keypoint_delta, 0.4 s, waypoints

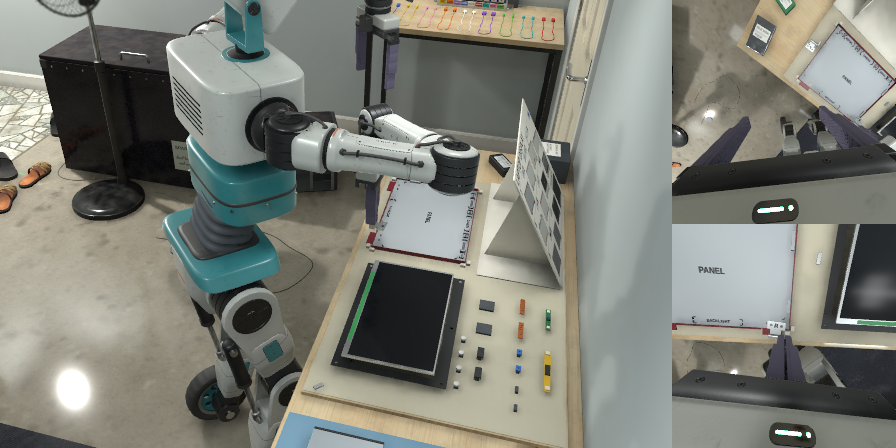R 98 910 1312, 0 100 -1, -34 -1 -94, 1. L 111 690 1653, 0 100 0, 50 0 -87, 128. Base. Camera 1003, 1 58 82, 100 -1 0

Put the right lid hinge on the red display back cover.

R498531514496499498503499506 L500500500 B500500500
